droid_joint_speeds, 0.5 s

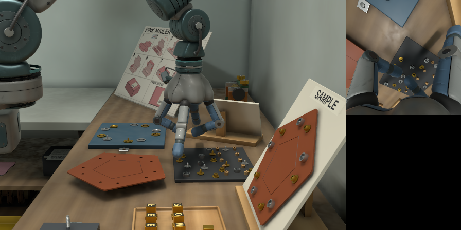R joints 55 -52 31 112 0 37 35, 521 -151 50, 0 0 -100, 79 -61 0, 13, tips 0 -16 127, 124 0 139, 0 16 128, -124 0 138. Torso joints 578. Base. Camera 81 -976 358, 42 87 -26, 90 -44 0

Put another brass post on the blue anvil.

[-0.08, 0.44, 0.37, -0.54, -0.01, 0.17, 0.30, 0.92, 0.000, 0.000, 0.000, 0.000, 0.000, 0.000, 0.000, 0.000, 0.000, 0.000, 0.000, 0.000, 0.000, 0.000, 0.000, 0.000]
